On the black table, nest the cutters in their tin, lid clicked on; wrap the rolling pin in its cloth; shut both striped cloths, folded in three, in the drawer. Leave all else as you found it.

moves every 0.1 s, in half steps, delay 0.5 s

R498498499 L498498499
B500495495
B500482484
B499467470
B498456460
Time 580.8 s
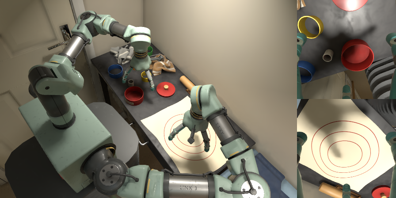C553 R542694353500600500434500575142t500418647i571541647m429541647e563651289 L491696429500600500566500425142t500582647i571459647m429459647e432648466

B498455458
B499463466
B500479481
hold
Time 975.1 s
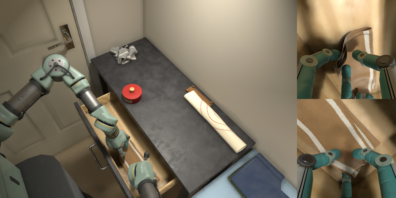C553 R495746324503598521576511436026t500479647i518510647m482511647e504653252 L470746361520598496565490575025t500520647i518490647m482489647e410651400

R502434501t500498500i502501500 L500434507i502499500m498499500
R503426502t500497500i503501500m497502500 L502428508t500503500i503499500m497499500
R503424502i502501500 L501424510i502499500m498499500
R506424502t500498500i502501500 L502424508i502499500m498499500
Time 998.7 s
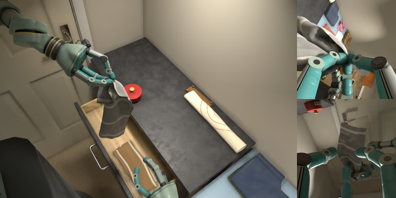C553 R497678315447503585437432463039t500472647i523514647m476514647e500648207 L471617355586543471551433554001t500510645i508497644m493497644e366602416

R494450498513498463500
R493446500515498459500
R493442500517496456500
R493442500515496455500
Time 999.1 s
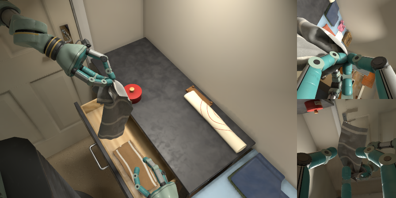C553 R497678315447503585436433463039t500472647i523514647m476514647e500647207 L471617355586543471551433554001t500510645i508497644m493497644e366602416

R493440500516496453500
R491440499516496453500
R491440499516496453500
R491440499516498453500
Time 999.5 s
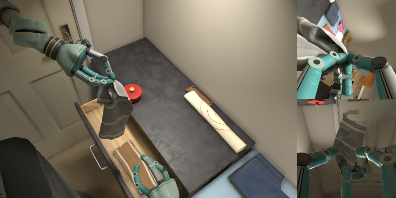C553 R496671315447508584425449458039t500472647i523514647m476514647e499644205 L471617355586543471551433554001t500510645i508497644m493497644e366602416

R491438499516498453500
R491440499516498453500
R491440499516496453500
R491440499515496455500
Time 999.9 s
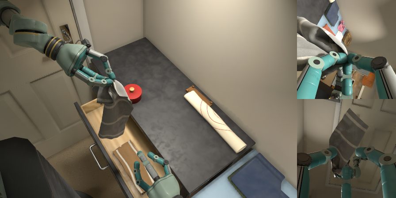C553 R495663315448513584417472453039t500472647i523514647m476514647e499639202 L471617355586543471551433554001t500510645i508497644m493497644e366602416

R493440500517496456500e500468493
R491440499518496454500
R491440499516496453500
R491440499516496453500
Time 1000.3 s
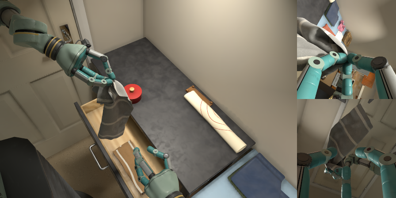C553 R494655315450518585413494451039t500472647i523514647m476514647e498635200 L471617355586543471551433554001t500510645i508497644m493497644e366602416

R491440499516496453500
R490442501515496455500
R487442508515496455500
R483444515514496454500t500501499i499499499m502499499
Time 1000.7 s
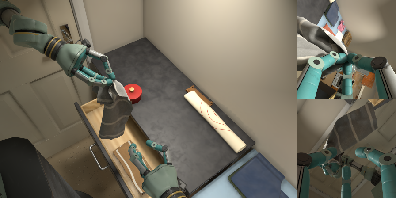C553 R494647315453522586416519449039t500472647i523514647m476514647e498630198 L471617355586543471551433554001t500510645i508497644m493497644e366602416

R478446526514492454500t500501500i499500500m501500500
R475448534512492453500m501500500
R472450539509490453500t500504499i495497498m506497498
R470452542509490453500t500503500i498499500m502499500
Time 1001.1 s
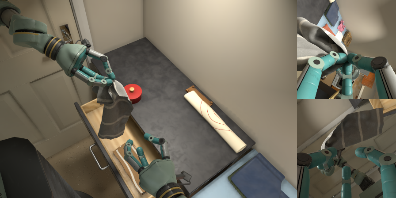C553 R493638315457526587424543450039t500472647i523514647m476514647e497626197 L471617355586543471551433554001t500510645i508497644m493497644e366602416

R469452544509490453500t500504499i495497498m505497498
R469452544509490453500t500501501i500500501m500500501
R469452544509490453500t500503499i496497499m504497499
R471452543509490453500t500501501i501500501m499500501e505444547
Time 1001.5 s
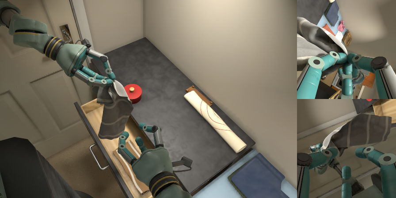C553 R491630318461529587439563452037t500473647i523513647m477513647e498622198 L471617355586543471551433554001t500510645i508497644m493497644e366602416

R472454542508490455500t500503499i496498499m504498499
R473458537509492458500t500499501i501501501m499501501
R477466531506494466500t500499501
R483474522505496474500t500499501
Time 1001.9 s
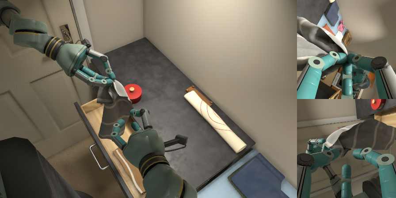C553 R487624325464535587459577452028t500477646i519511645m481511646e499615204 L471617355586543471551433554001t500510645i508497644m493497644e366602416

R488484514
R494490506503498492500
hold
R497496498
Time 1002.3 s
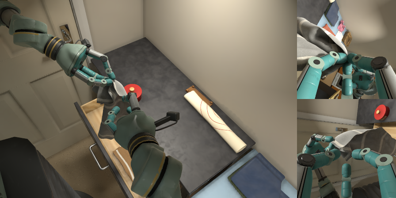C553 R482617332469539587483587455025t500478646i517510646m483510646e500607211 L471617355586543471551433554001t500510645i508497644m493497644e366602416

hold
hold
hold
hold
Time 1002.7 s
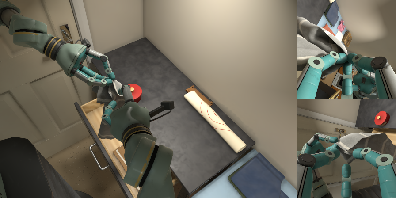C553 R481614334471540587492589456028t500478647i519511647m481511647e500603214 L471617355586543471551433554001t500510645i508497644m493497644e366602416

R497500505t500501500
R495504511m501500500
R492508523t500505498i495497498m506497498
R488512533t500503500i497498500m503498500
R485516541t500503499i497498499m503498499
R486518543t500507497i491495496m508495496
R485516541t500500501i500500501m499500500
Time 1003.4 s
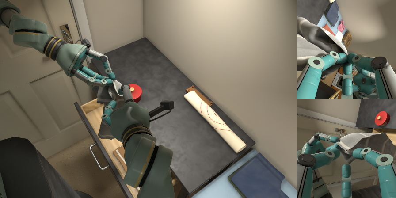C553 R481614334471540587492589456028t500478647i519511647m481511647e500603214 L471617355586543471551433554001t500510645i508497644m493497644e366602416

R487514534t500498501
R488510526
R491506518
hold
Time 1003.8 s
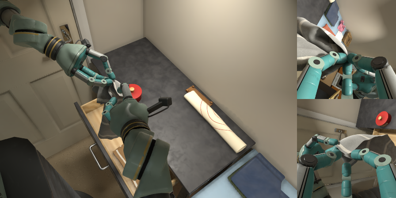C553 R480616339471540587492589456020t500482646i516509646m485509646e500602218 L471617355586543471551433554001t500510645i508497644m493497644e366602416

R495500504m500500501
hold
hold
hold
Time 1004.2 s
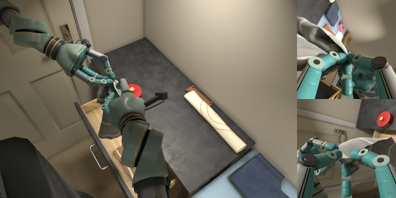C553 R478619345471540587492589456019t500482646i515509647m485509646e501602223 L471617355586543471551433554001t500510645i508497644m493497644e366602416

Rt500501500i497498499m503498499
Rt500505498i492495496m508496496
Rt500504500i496498500m504498500
Rt500503501
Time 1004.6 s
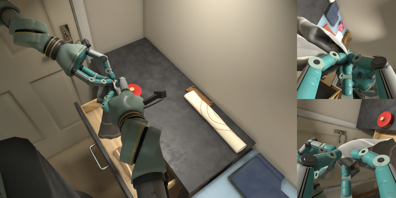C553 R478619346471540587492589456020t500482646i515509647m484509647e502601225 L471617355586543471551433554001t500510645i508497644m493497644e366602416

Rt500501500i499500500m501500500
Rt500508496i489493494m511494494
Rt500504500i497498500m504498500
Rm501499502
Rt500501502i503503502m497503502
Rt500504501
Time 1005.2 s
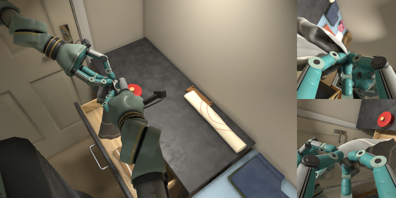C553 R478619346471540587492589456011t500486646i511506646m489506646e502601225 L471617355586543471551433554001t500510645i508497644m493497644e366602416

Rt500505500m497502500
Rt500505500
Rt500505500
Rt500505500
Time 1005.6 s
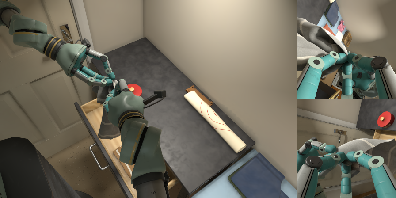C553 R478619346471540587492589456004t500490646i508504646m492505646e502601225 L471617355586543471551433554001t500510645i508497644m493497644e366602416

Rt500504497i494497497m506496497
Rt500511493i485491491m516490491
Rt500517488i477486484m523486484
Rt500519487i477486483m524486483
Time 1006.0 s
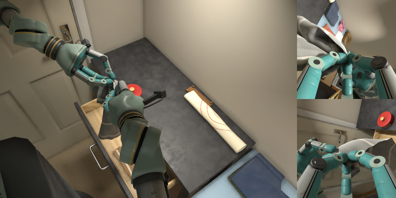C553 R478619346471540587492589456005t500494647i511506647m489507647e502601225 L471617355586543471551433554001t500510645i508497644m493497644e366602416

Ri479487484
hold
hold
hold
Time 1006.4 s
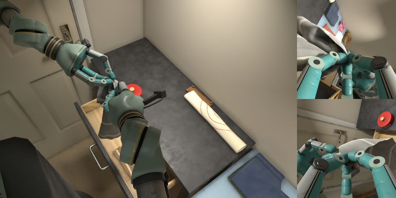C553 R478619346471540587492589456001t500496647i508505646m489506646e502601225 L471617355586543471551433554001t500510645i508497644m493497644e366602416

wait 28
Rt500522485i476485481m527484480
R499496497t500524483i474484478m530483477
R498494496i474484477m530483476
R499492494t500525482
R500492493
R500490493
hold
R499494494
